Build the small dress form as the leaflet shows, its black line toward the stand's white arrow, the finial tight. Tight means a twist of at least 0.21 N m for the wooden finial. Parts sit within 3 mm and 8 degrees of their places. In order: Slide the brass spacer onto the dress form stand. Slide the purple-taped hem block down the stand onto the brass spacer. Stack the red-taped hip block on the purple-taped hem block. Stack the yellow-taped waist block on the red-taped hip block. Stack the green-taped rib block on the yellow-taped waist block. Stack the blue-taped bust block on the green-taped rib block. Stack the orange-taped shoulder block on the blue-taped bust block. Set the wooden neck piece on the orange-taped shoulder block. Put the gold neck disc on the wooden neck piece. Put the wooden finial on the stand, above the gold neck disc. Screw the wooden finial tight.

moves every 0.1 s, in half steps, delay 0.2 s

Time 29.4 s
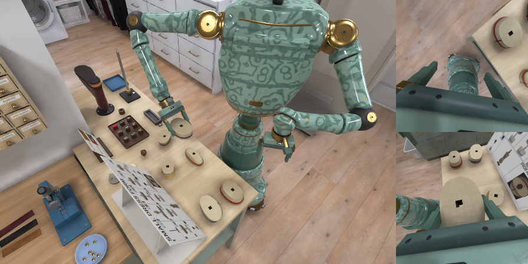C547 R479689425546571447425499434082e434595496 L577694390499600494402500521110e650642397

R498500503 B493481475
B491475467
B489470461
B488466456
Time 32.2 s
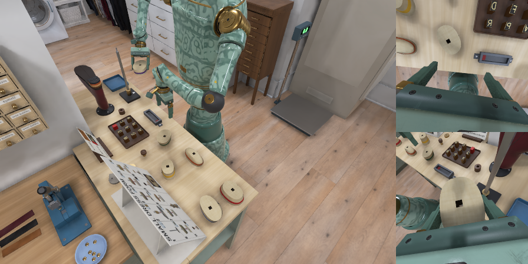C547 R405690567495571430400500507082e425595652 L448694473495600497446500584110e502642427

B503472464
B503481476
B502490488
hold
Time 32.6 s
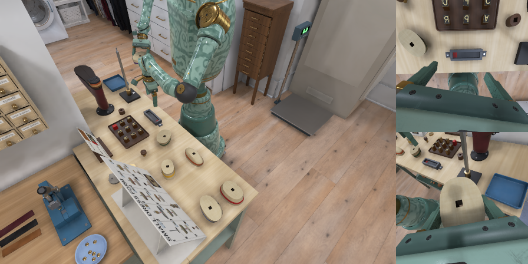C547 R401690591486571431402500520082e430595671 L433694492495600497457500590110e482642439

hold
hold
hold
hold
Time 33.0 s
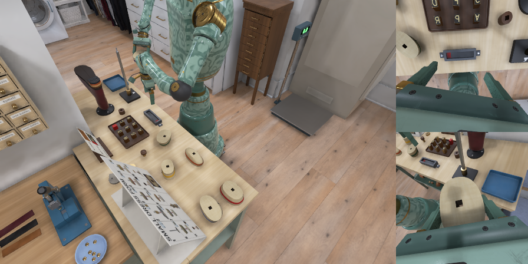C547 R401689593485571431402499521082e431595672 L431694494495600497458500591110e481642439

hold
hold
R494484495499492502500
R485468496497482500500
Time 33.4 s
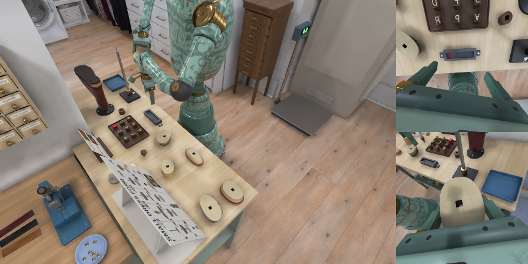C547 R401689593485571431402499521082e431595672 L431694494495600497459500591110e481642439

R486456504498474499500
R487444510496470499500
R488434508494466501500
R486428504493466499500
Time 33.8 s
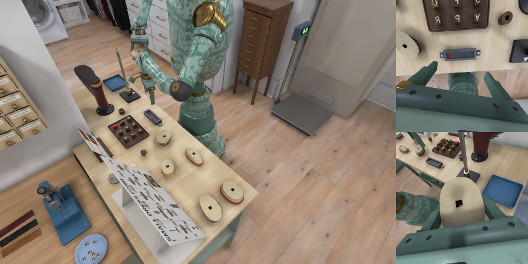C547 R398684593493570429400500510082e431592672 L431694494495600497458500591110e481642439

R479428491493466499500
R470426476496464499500
R458432459497466500500
R450438447500470500500
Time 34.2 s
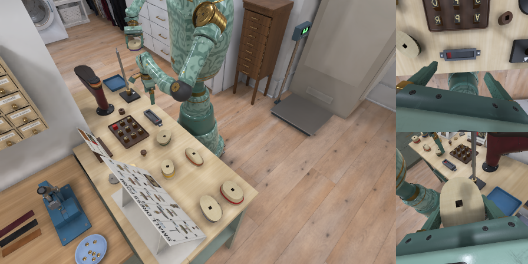C547 R395669593511567427401500485082e432589672 L431694494495600497458500591110e481642439

R443448440502472501500
R439454439503474502500
R435460438503474502500
R433464439505474504500
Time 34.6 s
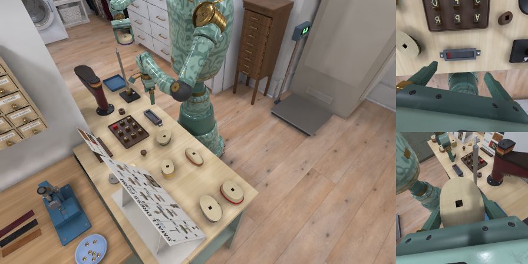C547 R383655582529567432408500461082e418604663 L431694494495600497458500591110e481642439

R434470445505474504500
R439476454505474504500
R457484468503476502500
R475490483503482502500
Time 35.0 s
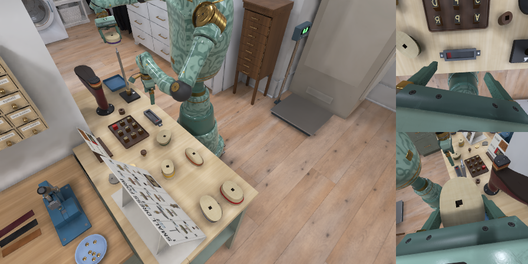C547 R369648569541569440417500444082e402612644 L431694494495600497459500591110e481642439

R491496495
hold
hold
hold
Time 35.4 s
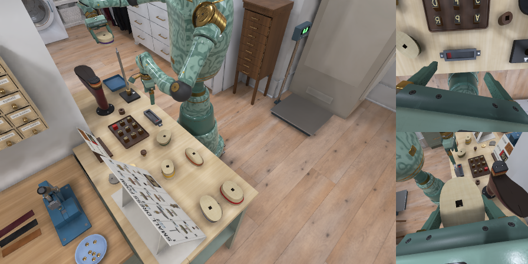C547 R364646566546571446423500436082e398611637 L431694494495600497459500591110e481642439

R508476493
R517454482
R536450462500498500500
R554464438
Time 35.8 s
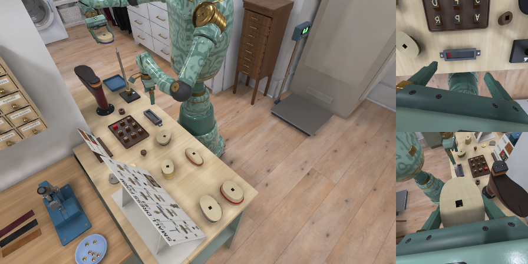C547 R365643565545571446423500436082e397610638 L431694494495600497458500591110e481642439

R567480423
R568494421
R561504433
R550512447
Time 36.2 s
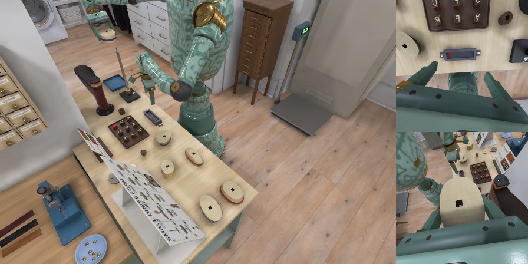C547 R376637552546571447424501435082e396610635 L431694494495600497458500591110e481642439

R532520466
R517526482
R506528492
R502530497
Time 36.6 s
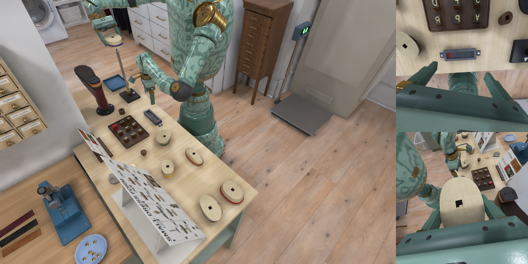C547 R385640542546571447424500435082e396613633 L431694494495600497459500591110e481642439

R500530500
R499530502
R502532501
R502534501
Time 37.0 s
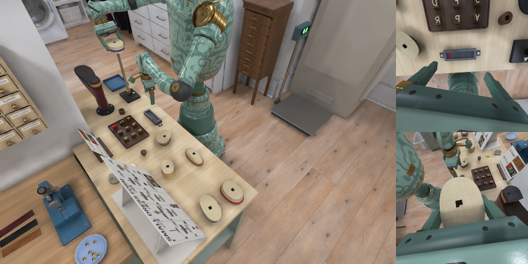C547 R385647541546571446424501435082e397616632 L431694494495600497459500591110e481642439

R502544501
R500554500
R500576500
R500592500
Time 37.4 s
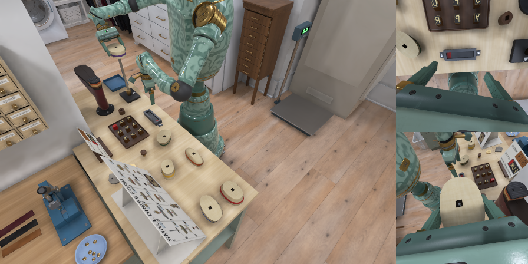C547 R385656541546571447424501435082e398621632 L431694494495600497458500591110e481642439

R502602501e521552486
R502606501
R501608498
R501608498
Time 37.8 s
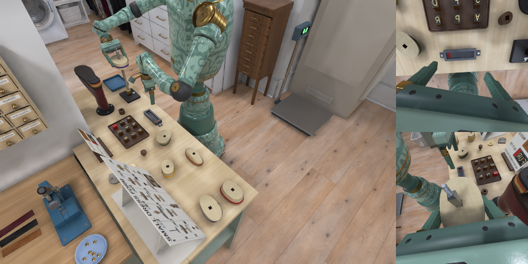C547 R385676541547571447424501435082e402631629 L431694494495600497458500591110e481642439

R502608501
R500604500
R500590500
R500574500
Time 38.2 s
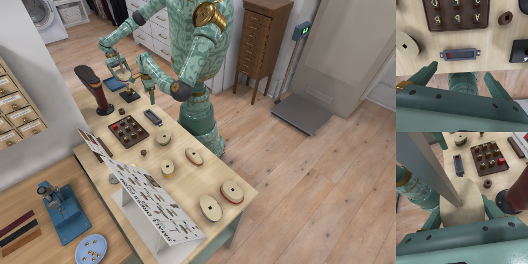C547 R385699542547571447424501435082e406640621 L431694494495600497458500591110e481642439

R500552500
R500534500
R501516498
hold
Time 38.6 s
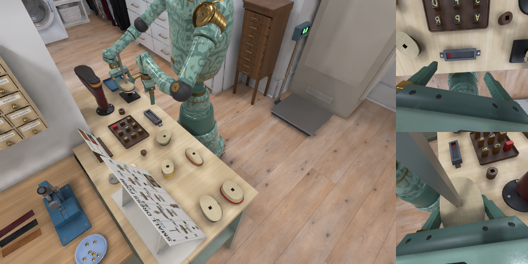C547 R385714542546571447424501435082e408645615 L431694494495600497458500591110e481642439

hold
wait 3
R503496500
hold
hold
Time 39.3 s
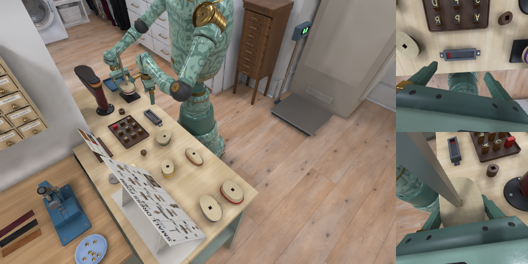C547 R385715542546571447424501435082e408645615 L431694494495600497459500591110e481642439

hold
R501498498500500500516
hold
hold
hold
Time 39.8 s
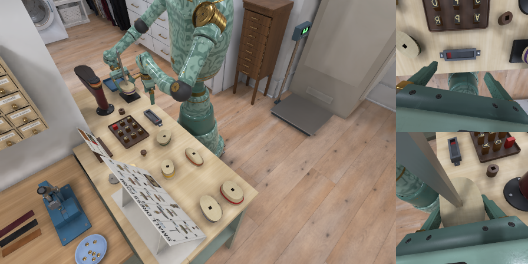C547 R385715541546571447424501435098e408645615 L431694494495600497458500591110e481642439

R494490508
R483474522
R475454541500494500500
R474438556500484500500
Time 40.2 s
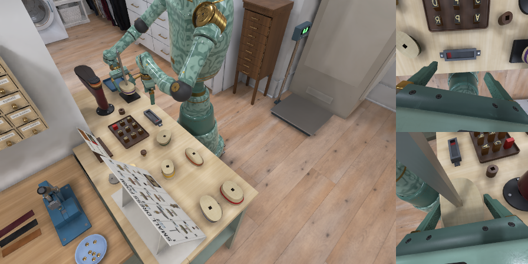C547 R384712543546571447424501435098e407644617 L431694494495600497458500591110e481642439

R491430569500470503500
R519434579502456504500
R545440582503446502500
R562444580503442502500
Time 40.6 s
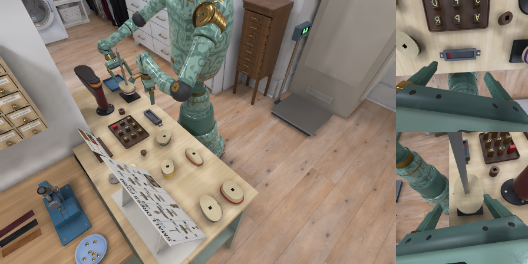C547 R382699557554572457438500421098e404636626 L431694494495600497459500591110e481642439

R571444574503440502500
R578444569503442502500
R582446560500444503500
R589448553500444503500
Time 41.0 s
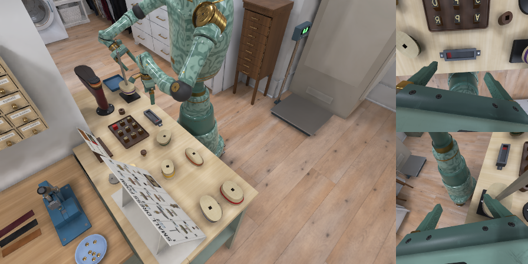C547 R396687573564575483475500403098e404628637 L431694494495600497458500591110e481642439

R593450541502444504500
R597454529502444504500
R597464513499446504500e497498498
R591474501498448506500
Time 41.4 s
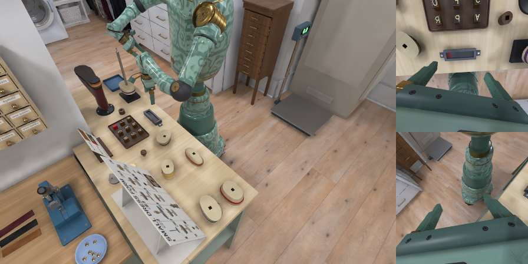C547 R415677581562578509515500401098e405621643 L431694494495600497458500591110e481642439

R572486493498454506500
R543494491499464504500
R521498493499476502500
hold
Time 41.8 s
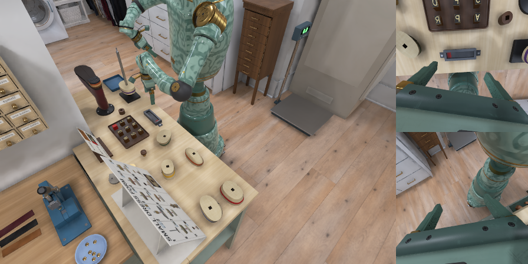C547 R429673581553581526543500410098e403623640 L431694494495600497458500591110e481642439

hold
hold
hold
hold
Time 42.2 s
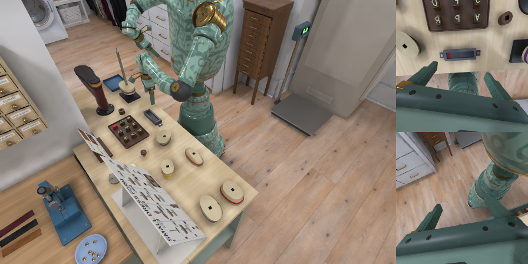C547 R430673580551581529550500413098e402624636 L431694494495600497459500591110e481642439

B499503502
B499508504
B498513507
B496519510
B495525514
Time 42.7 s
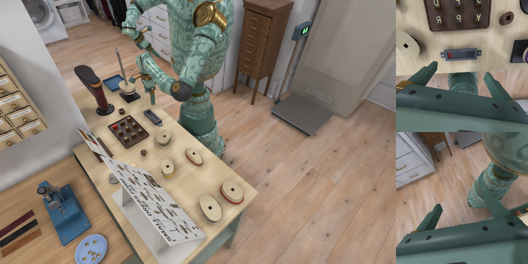C547 R431673579551581529550500413098e402624635 L432694493495600497458500591110e482642438

B494530517
B493534519
B492538521
B491542523
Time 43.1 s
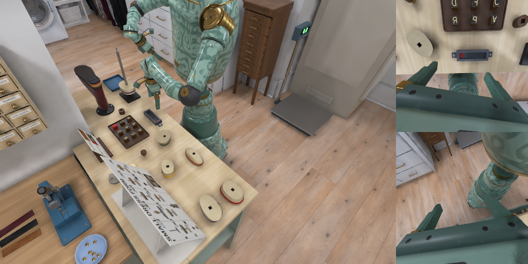C547 R435673568550581531553500415098e405624623 L440694482495600497455500589110e492642429

B490546525
B490549527
B490551529
B489552530
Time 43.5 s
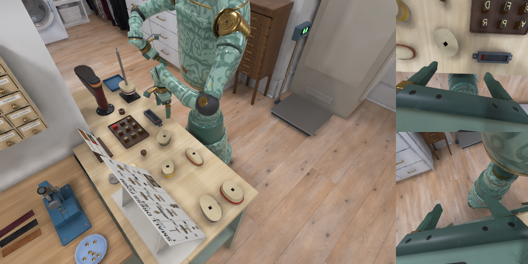C547 R446673547547581535560500420098e413624596 L458694461495600497448500585110e517642411

B488554530
B488554530
B489554530
B489553530
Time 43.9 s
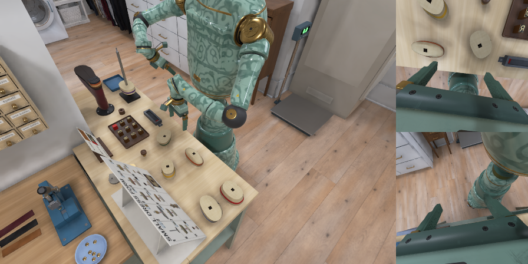C547 R460673524544581539567500425098e423624570 L479694440495600496441500580110e543642395

B489552529
B489550528
B490548526
B491546525
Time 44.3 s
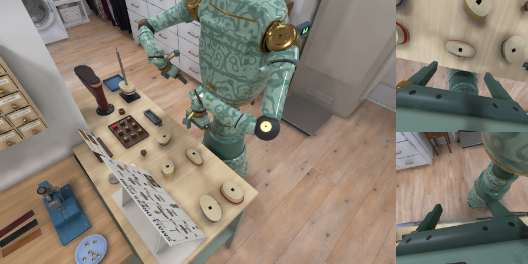C547 R476673502540581543573500431098e434624545 L503694420496600496434500575110e569642381

B491542523
B492537521
B493533518
B494528516
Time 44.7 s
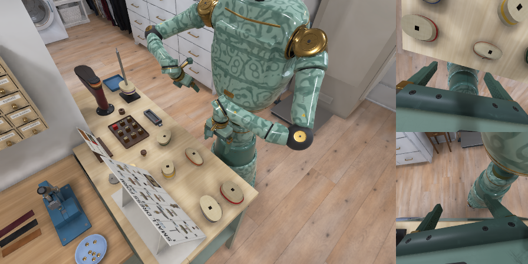C547 R491673485537581546578500437098e446624526 L524694405496600496429500570110e592642372

B496523513
B497518510
B498513507
B498507504
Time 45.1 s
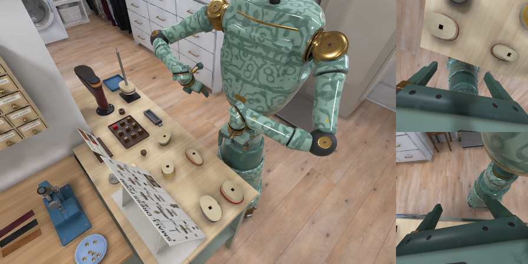C547 R501673476535581547580500440098e453624515 L537694397496600496425500567110e605642367

B500504502
B503508505
B507517511
B510527518
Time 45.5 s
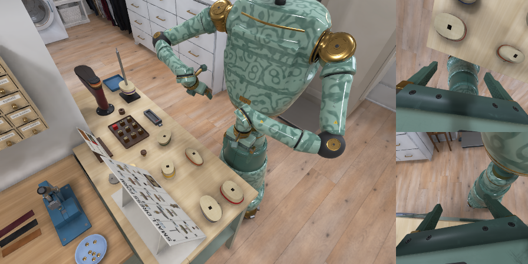C547 R503673474534581547581500441098e454624512 L540694395496600495425500566110e608642365

B512536524
B515544529
B517551533
B519557538
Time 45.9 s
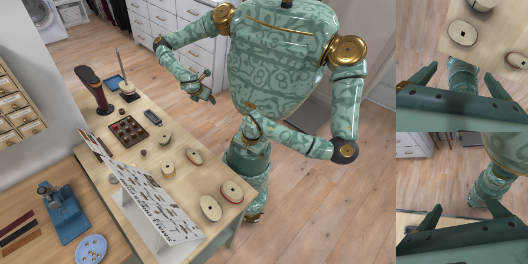C547 R508673461532581549584500445098e458624498 L548694384496600495422500562110e617642358

B520561541
B521565542
B521567543
B521567544
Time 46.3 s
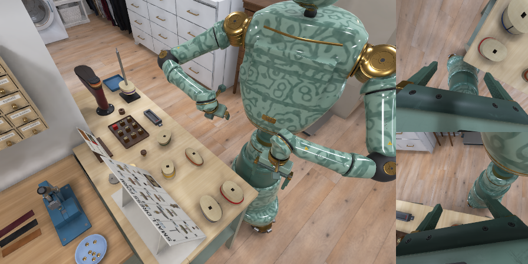C547 R525673428526581553590500456098e472624453 L574694357497600495415500552110e650642338

B521565544
B521563542
B520560539
B518555536
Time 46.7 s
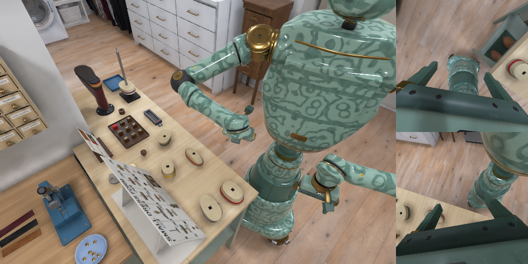C547 R544673400520581555594500466098e486624424 L601694335497600495409500542110e674642326

B516549532
B513541527
B511532521
B508523516
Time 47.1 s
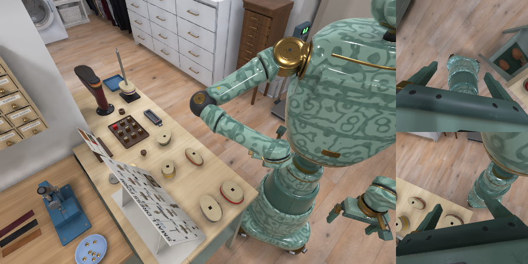C547 R567673373513581557598500478098e508624388 L631694316498600494405500531110e707642315

B505514510
hold
hold
hold
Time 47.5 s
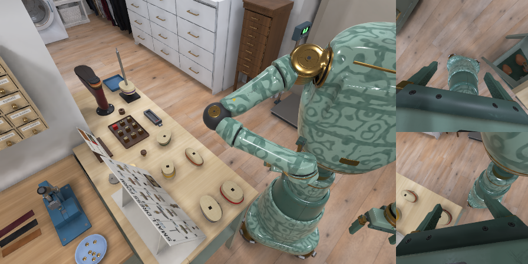C547 R575673365510581558598500482098e514624380 L642694310498600494404500527110e715642313

hold
hold
hold
hold
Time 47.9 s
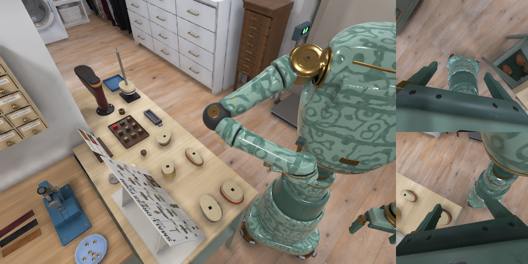C547 R575673366511581558598500482098e514624380 L642694311498600494404500527110e715642313

R488514503500492500500
R475528503503482500504
R462544503504474501500
R453554504504470501503
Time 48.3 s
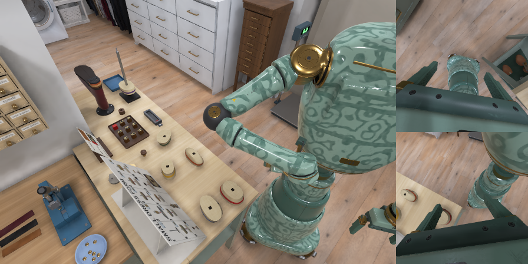C547 R574674366509581558599500484098e514624380 L642694311498600494404500527110e715642313

R445560505503466500500
R441562504503464500500
R440564501504464501500
R440562498506464502500
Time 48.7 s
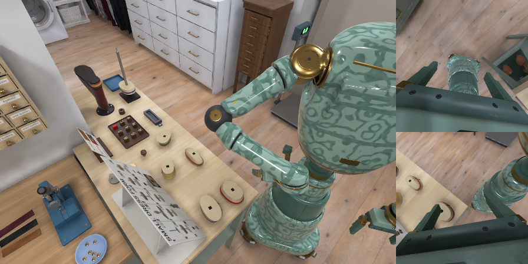C547 R563687367495579561600500508105e516629383 L642694310498600494404500527110e715642313

R441560494505464504500
R441556491505464504500e512518502
R443550491505464504500e510512497
R449544493505466504500
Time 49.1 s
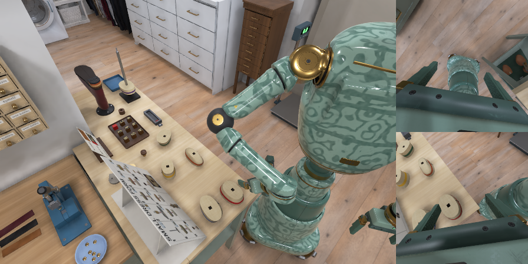C547 R552699366480576562595500531105e518633384 L642694310498600494404500527110e715642313

R457542496505466504500
R464540500505468504500
R476538501502474504500
R485534503502480504500
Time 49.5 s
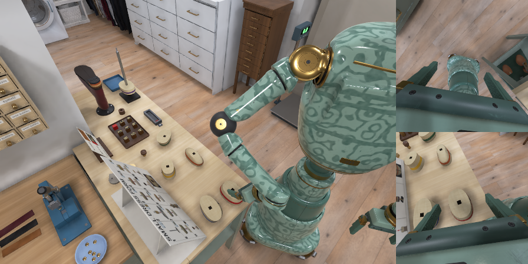C547 R539710365461572557582500557105e521639385 L642694310498600494404500527110e715642313

R492520504
hold
R500500500
hold
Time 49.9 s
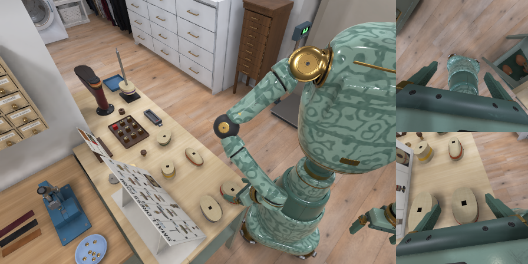C547 R536716366453570554575500566105e524642386 L642694310498600494404500527110e715642313

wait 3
Re492484484
Re486472469
Re486468466
Re491470467
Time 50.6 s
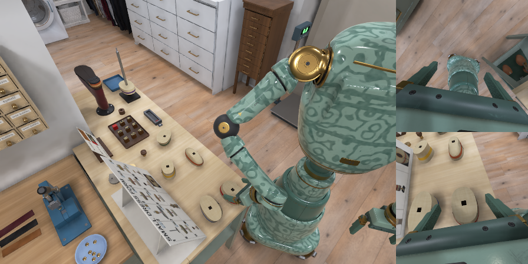C547 R536716366453570553575500566105e523641385 L642694311498600494404500527110e715642313

Re494472469
R500500503
hold
hold
